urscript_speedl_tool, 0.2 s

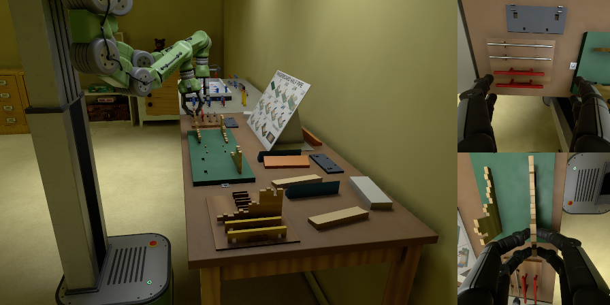R -148 361 1360, 15 99 3, -98 15 -15, 2, tips 19 -9 145, 18 9 146, -18 10 145, -18 -8 146. L -127 331 1567, 0 100 0, 17 0 -99, 126, tips 18 74 147, 18 -74 147, -18 -74 147, -18 74 147. Base. Camera 1259, 0 37 93, 100 0 0

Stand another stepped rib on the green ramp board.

speedl(in_tool([-0.003, 0.002, 0.003, 0.05, 0.03, 0.04]), a=5) # right
rq_move(255) # right
set_thumb([0.000, 0.000, 0.000]) # right
set_index([0.000, 0.000, 0.000]) # right
set_middle([0.000, 0.000, 0.000]) # right
set_ring([0.000, 0.000, 0.000]) # right
speedl(in_tool([0.000, 0.000, 0.000, 0.00, 0.00, 0.00]), a=5) # left
rq_move(0) # left
set_thumb([0.000, 0.000, 0.000]) # left
set_index([0.000, 0.000, 0.000]) # left
set_middle([0.000, 0.000, 0.000]) # left
set_ring([0.000, 0.000, 0.000]) # left
set_base([0.000, 0.000, 0.00])
